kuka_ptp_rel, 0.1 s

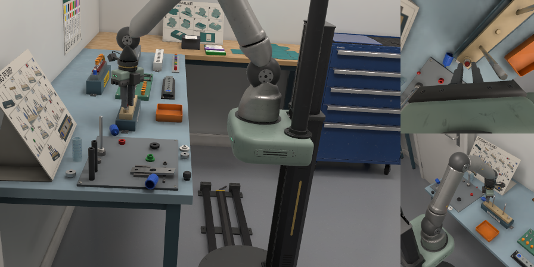R joints 1 25 2 113 -1 42 41, 501 2 87, 0 0 -100, -64 -77 0, 20. Torso joints 543. Base. Camera 348 1527 598, -7 -93 -37, -100 4 7

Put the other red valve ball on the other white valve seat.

PTP_REL {A1 -0.22, A2 -1.09, A3 0.02, A4 -0.81, A5 0.06, A6 1.92, A7 0.19}
